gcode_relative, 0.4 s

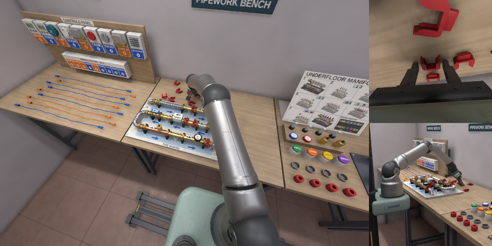R 761 282 19, 49 -11 -87, 23 97 0, 52. Base. Camera 3 170 708, 57 16 -81, 27 -96 0

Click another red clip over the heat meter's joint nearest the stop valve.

G91 G1 X0.0 Y0.4 Z-0.7 A0.0 B0.0 C0.0 S11.6
